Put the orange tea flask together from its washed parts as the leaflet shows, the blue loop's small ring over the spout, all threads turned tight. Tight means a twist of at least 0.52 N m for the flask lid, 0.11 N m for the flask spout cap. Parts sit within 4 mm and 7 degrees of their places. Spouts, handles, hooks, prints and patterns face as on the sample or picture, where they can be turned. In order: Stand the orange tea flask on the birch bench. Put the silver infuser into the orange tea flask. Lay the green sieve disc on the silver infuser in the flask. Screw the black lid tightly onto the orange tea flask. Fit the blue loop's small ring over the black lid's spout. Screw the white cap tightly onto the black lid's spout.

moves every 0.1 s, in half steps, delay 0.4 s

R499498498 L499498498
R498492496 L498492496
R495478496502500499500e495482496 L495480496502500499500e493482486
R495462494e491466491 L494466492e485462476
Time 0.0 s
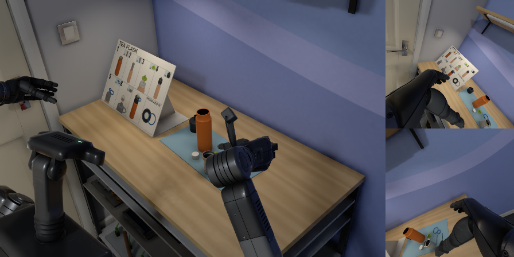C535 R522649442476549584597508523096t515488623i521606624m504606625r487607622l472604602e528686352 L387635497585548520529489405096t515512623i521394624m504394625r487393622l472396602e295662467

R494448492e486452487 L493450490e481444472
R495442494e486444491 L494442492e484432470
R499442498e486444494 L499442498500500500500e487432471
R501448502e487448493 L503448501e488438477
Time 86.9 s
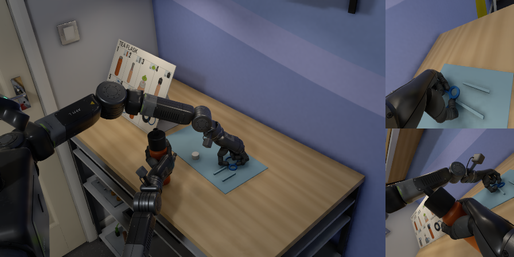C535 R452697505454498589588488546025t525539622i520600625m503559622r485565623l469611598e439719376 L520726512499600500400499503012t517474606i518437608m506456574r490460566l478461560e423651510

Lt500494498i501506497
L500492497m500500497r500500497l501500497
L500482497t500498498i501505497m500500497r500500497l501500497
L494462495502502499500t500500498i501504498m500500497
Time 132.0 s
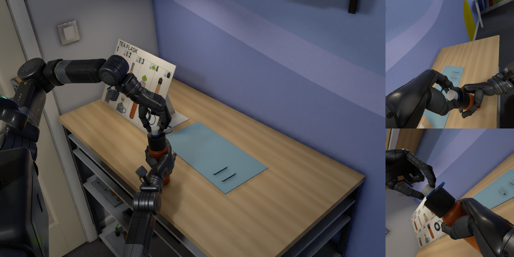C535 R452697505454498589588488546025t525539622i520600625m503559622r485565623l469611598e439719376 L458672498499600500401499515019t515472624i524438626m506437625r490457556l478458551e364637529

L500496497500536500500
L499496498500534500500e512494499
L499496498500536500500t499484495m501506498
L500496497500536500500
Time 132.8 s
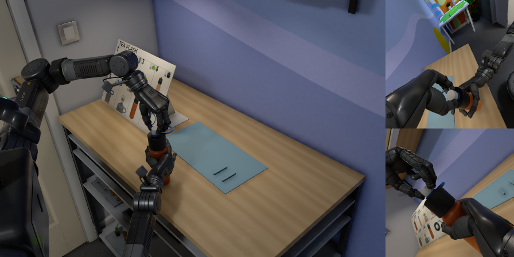C535 R452697505454498589588488546025t525539622i520600625m503559622r485565623l469611598e439719376 L458672498499600500420499559019t516471624i524438626m506437625r490457556l478458551e368636529

L499496498500536500500
L500496497500532500500t496478492e520490497
L499496496500522500500t495478492
R498498497500500500500 L498498497500496500500
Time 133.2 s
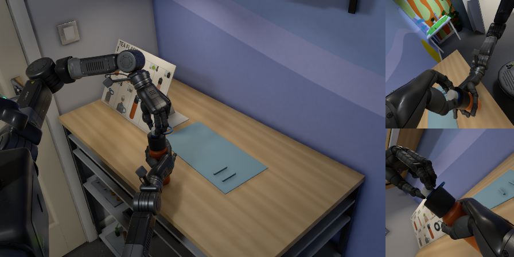C535 R452697505454498589588488545025t525539622i520600625m503559622r485565623l469611598e438719376 L458672497499600500436500577019t517471624i524437626m506438625r490457556l478458551e372636529

R498498497 Lt493479493
hold
hold
hold
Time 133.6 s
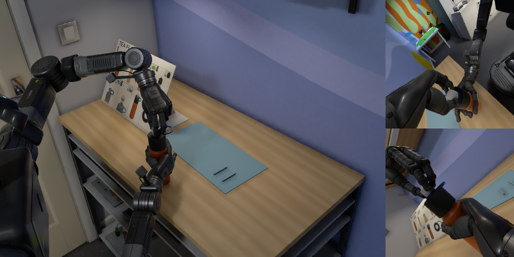C535 R452697505454498589588488545025t525539622i520600625m503559622r485565623l469611598e438719376 L459672497499600500451500587017t519470624i524438626m505438625r490457556l478458551e374635529

L500496497500512500500t493479492
L500496497500522500500
L500498497500520500500
Lt491479492
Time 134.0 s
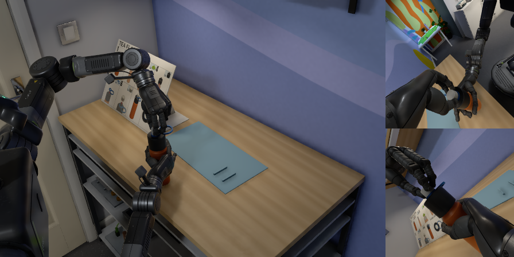C535 R452697505455498589589488545025t525539622i520600625m503559622r485565623l469611598e438719376 L458672498499600499446500584018t518470624i524438626m505438625r490457556l478458551e373635529

hold
hold
Lt495489497i499507498m501504498
L499498498502498499500t501500500i500501500m500501500
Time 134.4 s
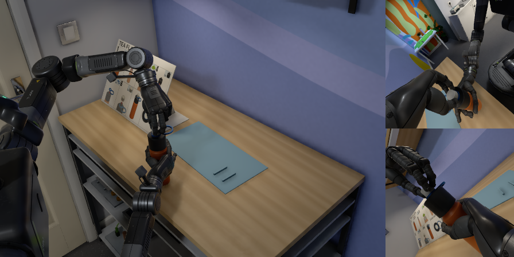C535 R452697505455498589589488545025t525539622i520600625m503559622r485565623l469611598e438719376 L459672497499600499454500589017t518470624i524438626m505438625r490457556l478458551e376635529

L499498498502490499500t500501500i500499500m500499500
L498498497500482500500t499501500i500499500m500498500
L498498497500466500500t498501500i500498500m500497500
L500498497501448502500t499502500i500497500m500497500
L500498497501428502500t498508500i500491499m500492500r500500503l500502502
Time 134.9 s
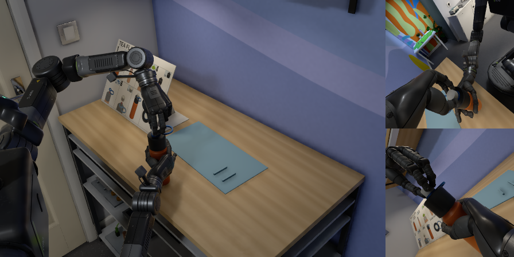C535 R452697505455498589589488545025t525539622i520600625m503559622r485565623l469611598e438719376 L458672498500600500453500588020t520472624i525437626m505438625r490457556l478458551e375635529

L499496496500414500500t497507500i499493499m501493500r500501504l501503503
L498496497500406500500t497504500r500502507l500502505
L498496497500404500500t498500500i499499500
L500498497500404500500r500500504l500500503e492488496
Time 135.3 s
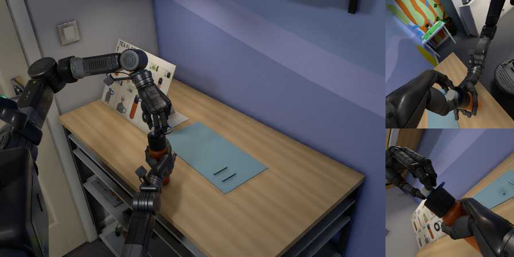C535 R452697505454498589588488545025t525539622i520600625m503559622r485565623l469611598e438719376 L458672498499600500431499572025t518474624i525434626m505434625r490457556l478458551e369637529

L502498496502404499500r500500502
L500496497501404502500r500500502l501500502
L500496497501406502500e539450488
L502496499500420500500r500500502l501500502
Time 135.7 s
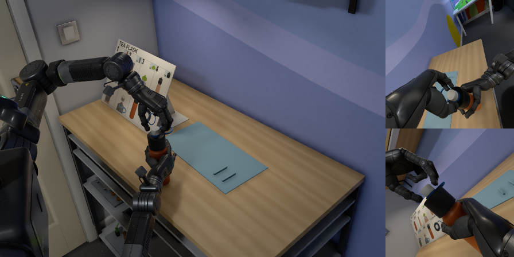C535 R452697505454498589588488545025t525539622i520600625m503559622r485565623l469611598e438719376 L458672498499600499401499517036t515479624i524427625m506428625r490459563l478461556e364637529

L502498499502442499500
L500498497500470500500l500500501
L500498497500488500500
L499498498
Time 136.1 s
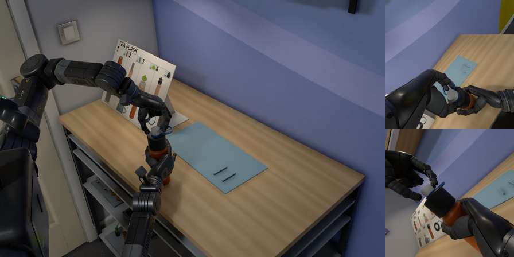C535 R452697505454498589588488545025t525539622i520600625m503559622r485565623l469611598e438720376 L458672498499600499411499455036t515479624i524428625m506428625r490459565l479461558e370628527

hold
hold
hold
Rt498515495i500498501m500496499r501496499 L499496496501502502500t500495500i500504500m500504500
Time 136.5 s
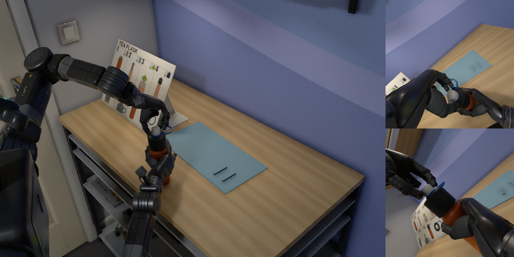C535 R452697505454498589588488545025t525539622i520600625m503559622r485565623l469611598e438720376 L458671498499600499422499438036t515479624i524428625m506428625r490459566l479461559e373626526

R500498497500498500500t499500500i501500500m500499500r500500501
Rt500499500i500501500m500501500r500501500 L500494497t500495500i500504500m500504500
Rt500501500i500501500m500502500r500502500 L500496497498502501500t500496500i500504500m500504500
R499498498t500501499i500502500m500503500r500502499 Lt499500500i500504500m500504500
Rt499501499i500502500m500503500r500503500 L500498497500500500500i500504500m500504500
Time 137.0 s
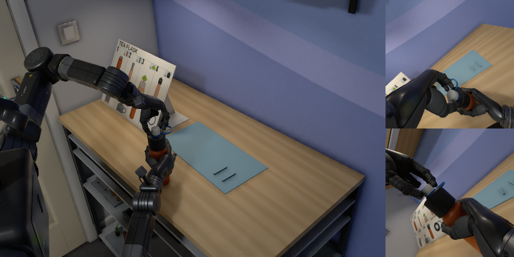C535 R452697505454498589588488545029t525536623i520601625m503559622r485565623l469611598e439720376 L458671497499600500421499439030t515475624i524430625m506431625r490459566l479461560e373626526

Rt495485501i500503499m500516502r501506499l501497502 Li500504500m500504500
Rt491469501i501502500m500526503r502514499l502495503 Li500504500m500504500
Rt489459498m501524503r502523499l503495503 Li500505500m500504500
Rt494469499m501524502r501522501l502497502 Li500505500m500504500
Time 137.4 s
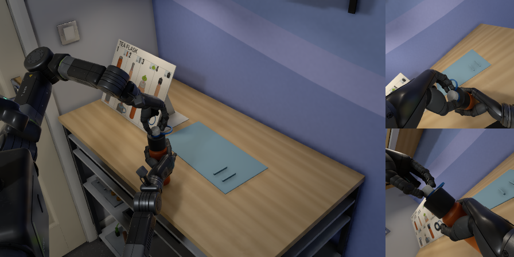C535 R452697505454498589588488546035t525533623i520605624m503562622r485568623l469611598e439719376 L458671497498600499421498439025t515475625i524435625m506435625r490459566l479461560e373626526

Rt498484499i501500500m501518500r501521499 Li500505500m500499500
R502498496t500497500i500499500r500513499 L499498498500502500500i500503500
R504498489l500499501 L499498498500508500500t502488498i499503499m500504499r500500499l500500499
R507498482m500502500 L498498497500518500500t502479495i498506497m500509497r500500497l501500497
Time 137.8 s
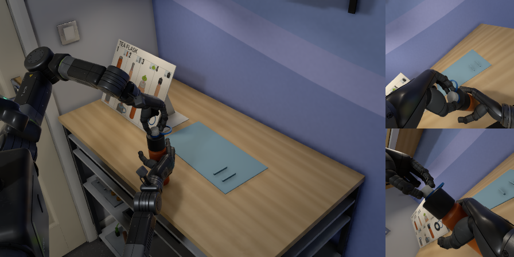C535 R452697505453498589588488546090t515494624i521607624m503591626r487591623l471606601e439719376 L458671497498600499421498439022t514477625i524440625m506439625r490459566l479461560e373626526

R512498473r500501500 L499498496500536500500t502484496m500507497
R517498462 L498498497500554500500t501483496i499508497m500507497r500500497l501499497
R525500451 L499498498499564498500t501483495i499509497m500508497r500500497l501500497e456536511
R528498441 L499496498499566498500r500500497l500500498
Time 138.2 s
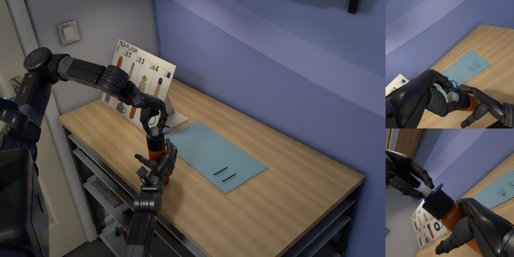C535 R453697503454498589588488546096t515491624i521606624m504603625r487603622l471605602e440720375 L458671497498600499418498443020t515475625i524441626m506439625r490459565l479461558e372627527

R529496435 L498496497499566498500t501482495r500500497l500500498
R525492433502502499500e510510444 L498498497502566499500t501480494i498510496m499510496r500500497l500500498
R514482436e494516452 L498498497502566499500l500499498
R500472437e480520457 L499496498500566500500t501479493r500499497l500499498
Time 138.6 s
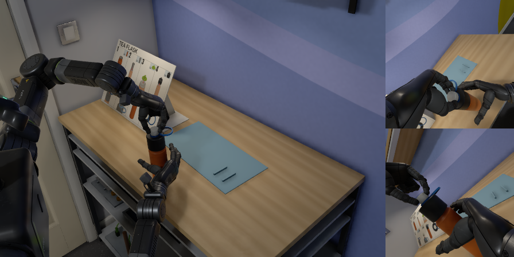C535 R457698495454498589588488546096t515491624i521606624m504604625r487604622l471605602e444720366 L458671497498600499402498480019t515474625i524441625m507439625r490459561l479461555e365633528

R490464440e481518462 L499496498499566498500t501477493i498510496m499510495
R485462444e483516465 L499496498499566498500t501476493i497511496m499511495l500499499
R485466451e488510471 L498496497502566499500r499499499
R488472461 L498496497502564499500l500499499
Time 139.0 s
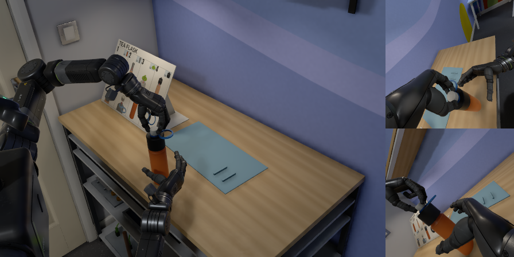C535 R460695482455498589588487545096t515491624i521606624m504604625r487604622l471605602e444723356 L458671497499600500403499525019t515474624i524441625m506440625r490459558l479460552e363637529

R492482476i500500501 L499496496502550499500
R497492490i500498501 L500498497500534500500
Ri500497501 L499498498500518500500
hold
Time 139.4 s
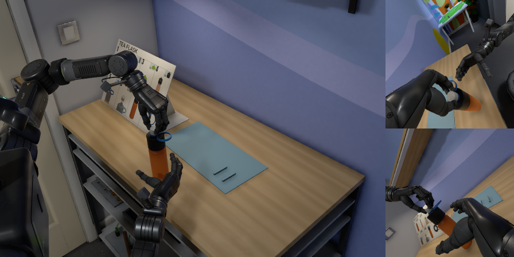C535 R458688473455498589589487545096t515491624i521606624m504604625r487604622l471605602e441726349 L458671497500600500423499564018t515474624i523441625m505440625r490458557l478459551e367637529

hold
Rl501499500
Rl501498501
Lt500488497i499506498m500506498
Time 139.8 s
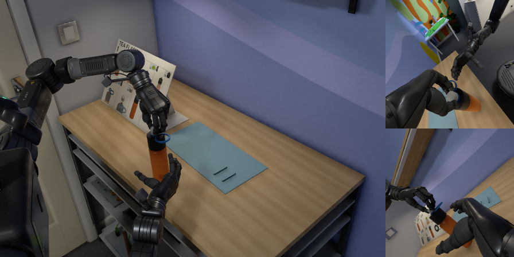C535 R458688471455498589588487545096t515491624i521603625m504604625r487604622l471605602e441726348 L458671497500600500435500576018t515474624i523441625m505440625r490458556l478458551e370637529

Rl500499501 L500496497500502500500t501500500i500501500m500501500
Lt500501500i500499500m500499500
Lt500501500i500498500m500498500
L498488497t500501500i500498500m500498500
L498474497t500502500i500497500m500497500
L499454498t500507500i500490500m500490500r500500502l500501503
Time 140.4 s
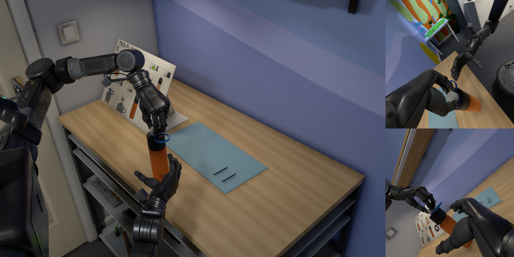C535 R457688471454498589588487545096t515491624i521603625m504604625r487604622l472603603e441726348 L458671497500600500435500576022t515476625i523440626m505439626r490458556l478458551e370637529

L500440497t500508500i500487500m500488500r500502506
L500430497t500504500m501490500l501502506e510472493
L499426496r500501503l501501504e511470492
L499432498r500500502l500500503e511472492
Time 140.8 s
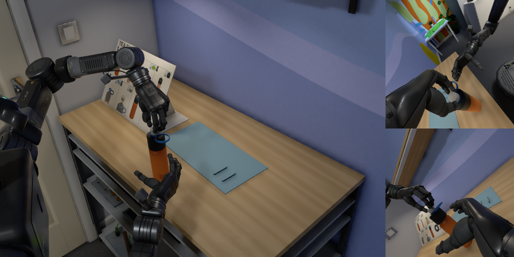C535 R457688472454498589588487545096t515491624i521603625m504604625r487604622l472602603e441726348 L457667497500600500435500576029t515478625i523435626m505434626r490458557l478459551e370635529

L500444497r500500502l500500502e510478493
L499462498
Lr500500502l501500502
L500494497r500500502
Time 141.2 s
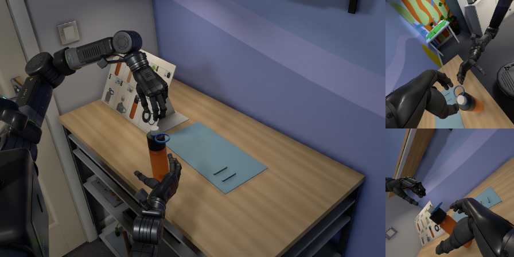C535 R457688471454498589588487545096t515491624i521603625m504604625r487604622l472602603e441726348 L457653497500600500435500576043t515483625i523425626m506424626r490460562l478460557e373630527

L500498497l501500501
hold
hold
hold
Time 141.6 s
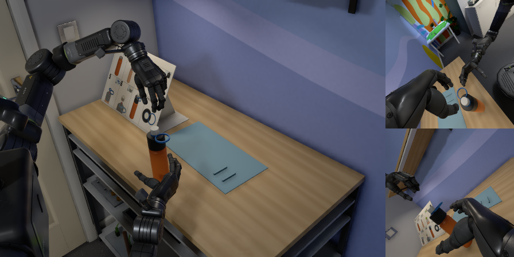C535 R457688472454498589588487545096t515491624i521603625m504604625r487604622l472602603e441726348 L457649497500600500435500576043t515482625i523425626m506424626r490460565l479460559e374628527

hold
hold
hold
hold
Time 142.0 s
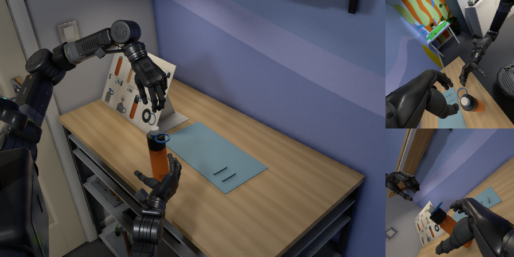C535 R457688472454498589588487545096t515491624i521603625m504604625r487604622l472602603e441726348 L457649497500600500435500576043t515482625i523425626m506424626r490460566l479461559e374628527

hold
hold
hold
hold
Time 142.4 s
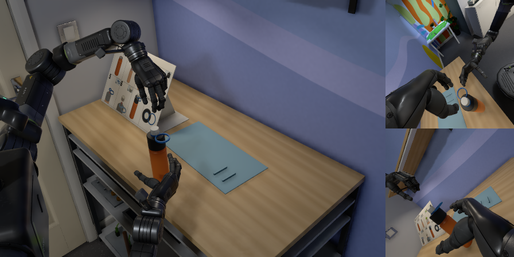C535 R457688472454498589588487545096t515491624i521603625m504604625r487604622l472602603e441726348 L457649497500600500435500576043t515482625i523425626m506424626r490460566l479461559e374628527

done
